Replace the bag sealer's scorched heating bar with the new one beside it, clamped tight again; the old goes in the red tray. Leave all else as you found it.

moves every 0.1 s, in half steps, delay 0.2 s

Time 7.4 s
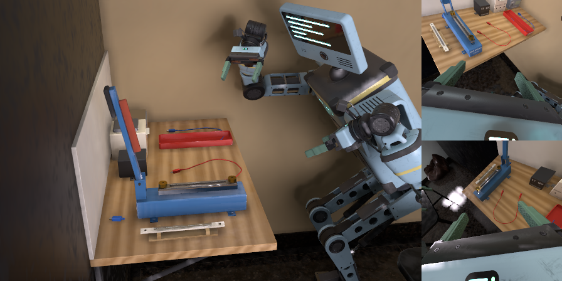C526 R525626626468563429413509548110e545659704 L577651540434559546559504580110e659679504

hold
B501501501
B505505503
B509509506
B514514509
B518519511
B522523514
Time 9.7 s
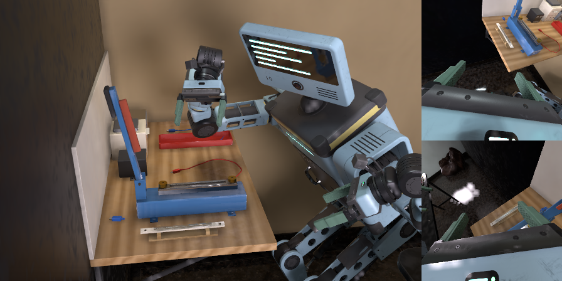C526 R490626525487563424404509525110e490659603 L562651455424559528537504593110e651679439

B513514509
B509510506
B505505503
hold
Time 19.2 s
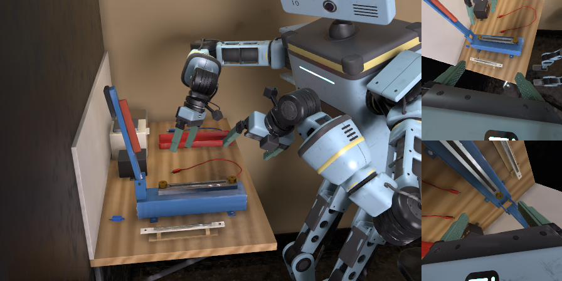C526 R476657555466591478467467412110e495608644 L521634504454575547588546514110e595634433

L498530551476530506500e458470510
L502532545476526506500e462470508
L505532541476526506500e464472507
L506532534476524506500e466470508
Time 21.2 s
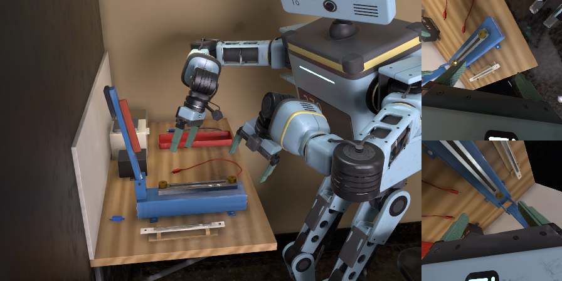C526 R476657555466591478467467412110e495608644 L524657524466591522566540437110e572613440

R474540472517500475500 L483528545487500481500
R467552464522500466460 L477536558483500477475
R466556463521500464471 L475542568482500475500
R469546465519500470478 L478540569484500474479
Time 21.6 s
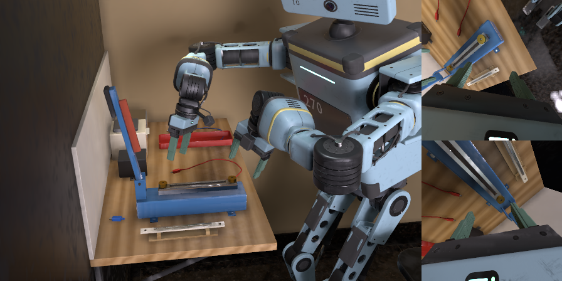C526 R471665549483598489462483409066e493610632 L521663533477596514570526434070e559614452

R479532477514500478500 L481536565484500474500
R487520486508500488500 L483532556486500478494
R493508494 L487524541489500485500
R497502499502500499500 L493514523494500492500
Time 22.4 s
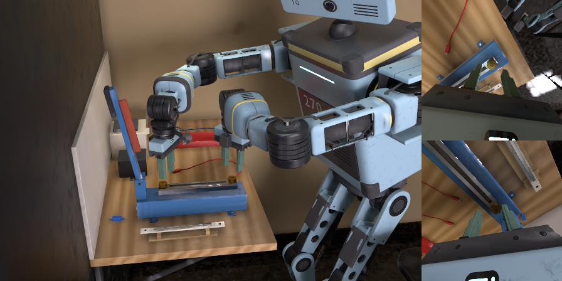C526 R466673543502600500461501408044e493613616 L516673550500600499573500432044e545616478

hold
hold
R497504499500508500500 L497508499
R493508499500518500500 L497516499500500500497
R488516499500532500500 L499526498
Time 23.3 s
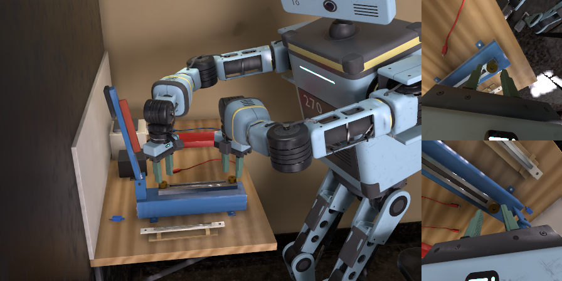C526 R463678543502600500436501423041e494616614 L516680550500600500573500432041e546620478

R498522501500504500460 L500516500500500500460
hold
L500502500
hold
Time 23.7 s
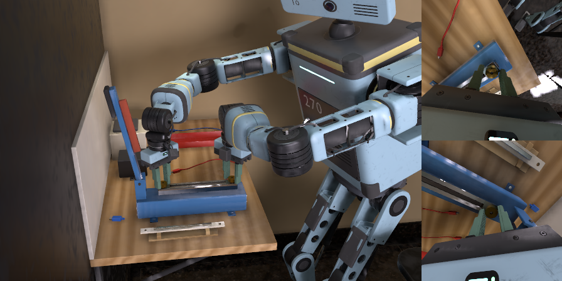C526 R462682543502600499431500428026e494618613 L516684549500600499573500432026e546622479

R500502500500492500500 L500500500500492500500
R500502500500454500500 L500500500500454500500
R500502500498412501500 L500500500500412500500
R500502500498392501500 L500500500500392500500
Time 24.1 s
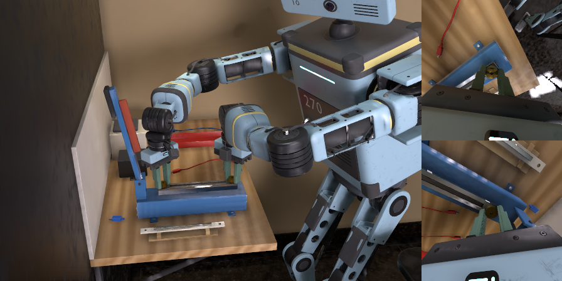C526 R462682543502600499442500419026e494618613 L516684549500600499582500443026e546622479

R500502500498388501500 L500500500500388500500
R500502500498386501500 L500500500500388500500
R500502500498388501500 L500500500500390500500
R501502502498388501500 L500500500500388500500
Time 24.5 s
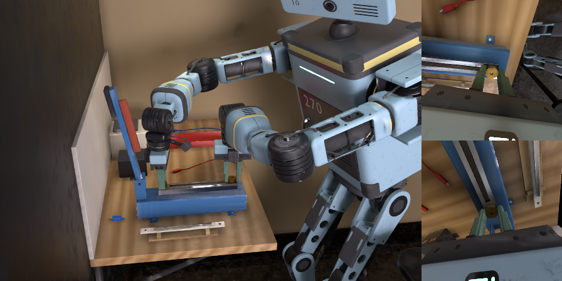C526 R462682543501600499509499400026e494617613 L516684549500600499599500510026e547625479

R501502502498394501500 L500500500500394500500
R501502502500428500500 L500500500500428500500
R499502503500472500510 L500500500500472500510
R499502503500532500507 L500500500500532500507
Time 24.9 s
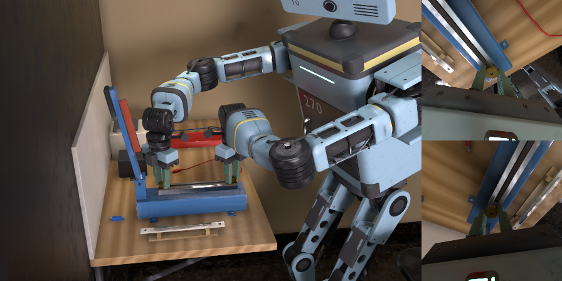C526 R462682543501600499577499436026e494617613 L516684549500600499563501577026e548630479

R501502502502584499500 L500500500500584500500
R500500500502608499500 L500500500500608500500
R500500500500612500500 L500500500500612500500
R500498500500612500500 L500500500500612500500
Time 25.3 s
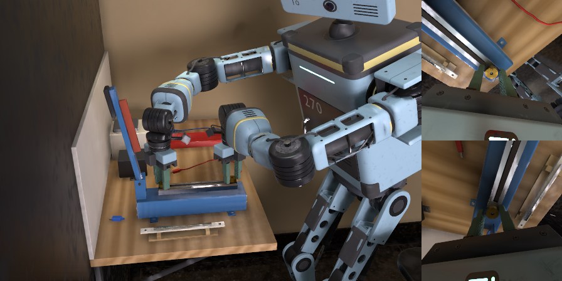C526 R462683543501600499551499414033e494617613 L516684549500600499585501552033e548629479

R500500500502610499500 L500500500500610500500
R500500500502612499500 L501500502500612500500
R502500499500606500500 L500500500500606500500
R500500500500574500500 L500500500500574500500
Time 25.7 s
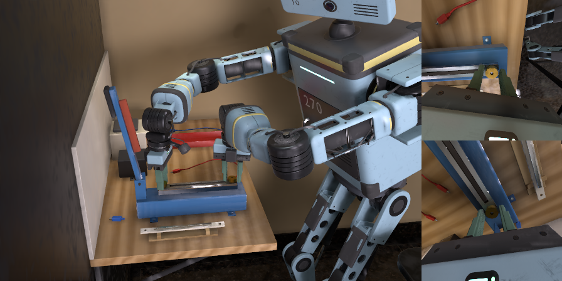C526 R462683543501600500471500404033e494618613 L516684549499600499596500472033e546624479

R500500500500528500467 L500500500500528500467
R499500498500466500500 L500500500500466500500
R500500500498416501500 L500500500500416500500
R500500500498392501500 L500500500502392499500
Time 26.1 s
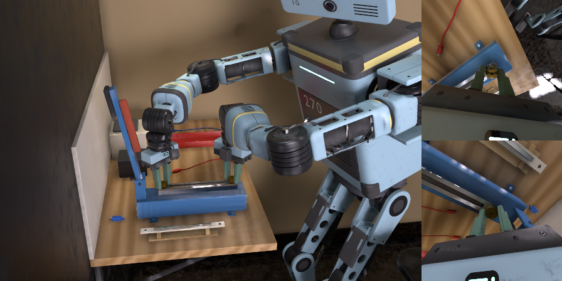C526 R462683543501600500442500418025e494619613 L516684549499600499582500443026e546622479

R500500500500388500500 L500500500502388499500
R500500500500388500500 L500500500500388500500
R500500500500388500500 L500500500500388500500
R501500502498390501500 L500500500500390500500
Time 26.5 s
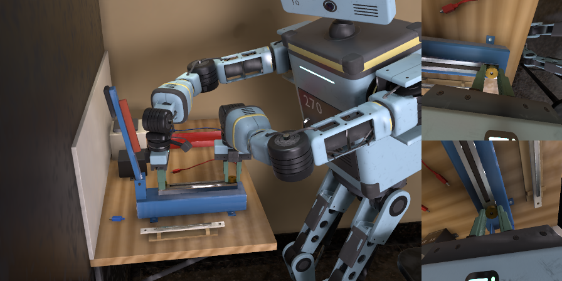C526 R462683543501600499520499402025e494618613 L516684549500600499598501521025e547626479

R501500502498396501500 L500500500500396500500
R501500502500428500500 L500500500500428500500
R499500503500470500510 L500500500500470500510
R499500503502532499508 L500500500500532500508
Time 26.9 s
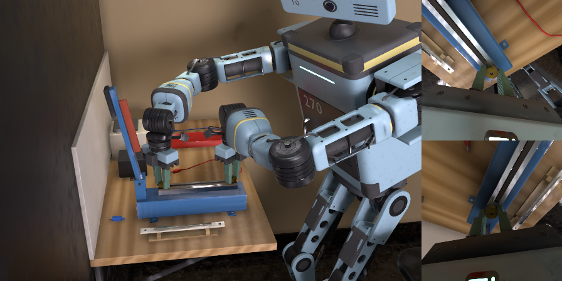C526 R462683543501600499577499436025e494617613 L516684549499600499564501577025e548629479

R501500502502584499500 L500500500500584500500
R502500499500608500500 L500500500500608500500
R500500500500612500500 L500500500500610500500
R500500500500610500500 L500500500500610500500
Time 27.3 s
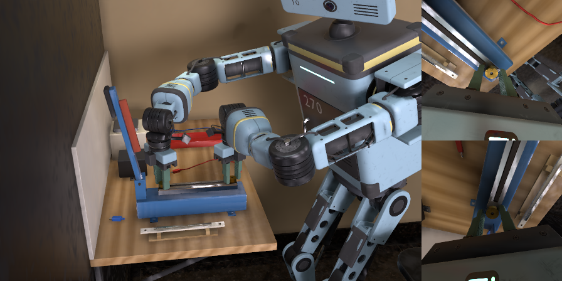C526 R462683543501600500551499414033e494617613 L516684549499600499586501552033e548628479

R500500500502612499500 L500500500500612500500
R500500500502612499500e499498498 L500500500500612500500
R499500498500606500500 L500500500500606500500
R499500498500572500500 L502500499500572500500
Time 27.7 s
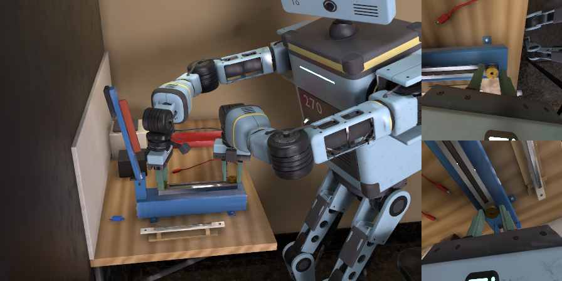C526 R462683543501600500461500408033e494618613 L516684549499600500592500462033e546622479

R500500500500528500467 L500498500500530500467
R500500500500468500500 L500500500500468500500
R500500500498416501500 L500500500500416500500
R500500500498392501500 L500502500499392498500
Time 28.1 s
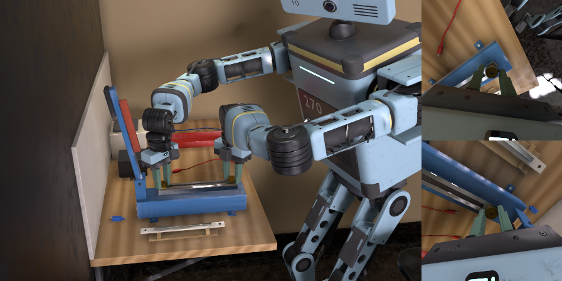C526 R462683543501600500436501423025e494618613 L516683549499600500577500436033e546621478

R500500500498388501500 L500500500500388500500
R500500500498388501500 L501500502500388500500
R500500500498388501500 L500500500500388500500
R500500500498388501500 L500500500500388500500
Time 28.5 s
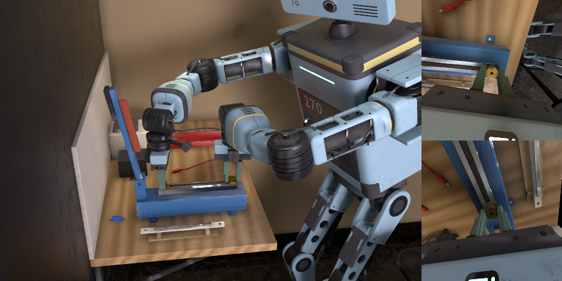C526 R462683543501600499520499402024e494617613 L516684549500600499598500521024e547625479

R501500502500394500500 L500500500500394500500
R499500503500428500500 L500500500500428500500
R499500503499470498510 L500500500500472500510
R499500503500532500509 L500500500500532500509
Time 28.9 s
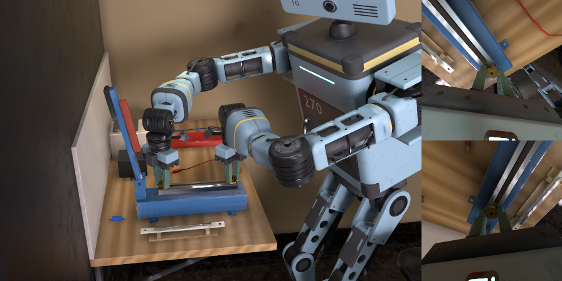C526 R462683543501600500579499439024e494617613 L516684549500600499560501580024e548629479

R500500500500584500500 L500500500500584500500
R500500500500608500500 L500500500500608500500
R500500500500612500500 L500500500500612500500
R500500500502612499500 L500498500500612500500
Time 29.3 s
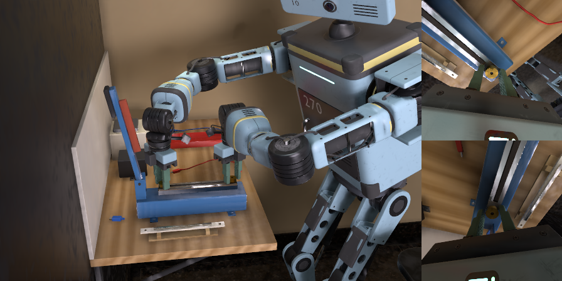C526 R462682543501600499542499409033e494617613 L516684549500600499590501543033e547626479

R500500500502612499500 L501500502500612500500
R500500500500612500500 L500500500500612500500
R500500500500604500500 L500500500500604500500
R500500500500574500500 L500500500500572500500
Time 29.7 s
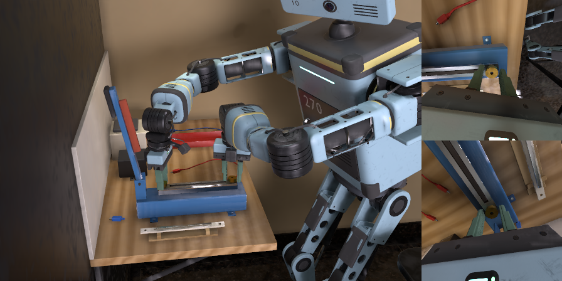C526 R462683543501600499461500408033e494618613 L516684549500600499592500462033e546622479

R502500499500530500467 L500500500500528500467
R500500500500468500500 L500500500502468499500
R500500500500416500500 L500500500502416499500
R500500500498392501500 L500500500499394498500
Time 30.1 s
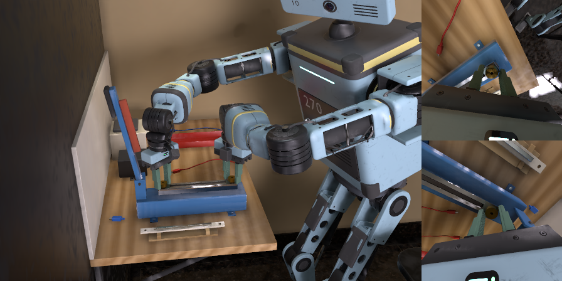C526 R462683543501600499442500418024e494619613 L516683549499600500582500443033e546621478

R500500500498388501500 L498500501500390500500
R500500500498388501500 L500498500500388500500
R500500500500388500500 L500498500500388500500
R501500502500388500500 L500500500500388500500
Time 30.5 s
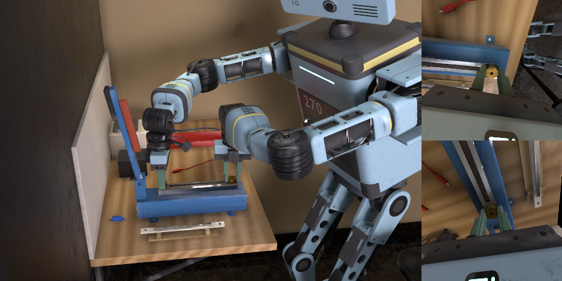C526 R462682543501600499520499402024e494618613 L516684549500600500598500520026e547625479

R501500502498394501500 L500500500500394500500
R499500503500426500500 L500500500500426500500e506522504
R499500503500462500500 L500500500500462500500
L500500500500486500500
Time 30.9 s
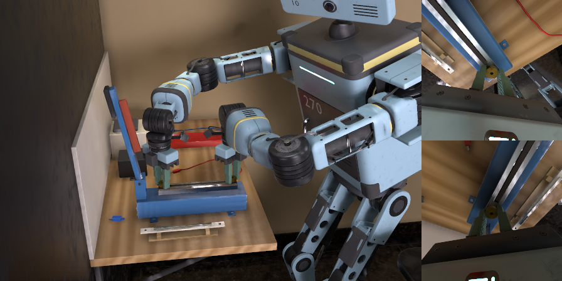C526 R462682543501600499577499436024e494617613 L516684549499600499564501577026e547628479

hold
R499500503500500500500
hold
R499500503500508500510 L500500500500508500510
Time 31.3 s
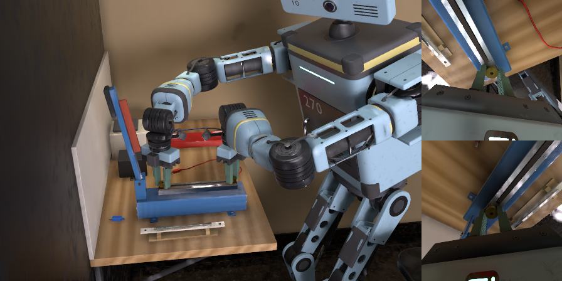C526 R462682543501600499583499444024e494617613 L516684549499600499555501583026e548630479

R499500503500548500509 L500500500500546500507
R500500500500590500500 L500500500500588500500
R500500500502608499500 L500498500500608500500
R500500500501610497500 L500500500500612500500
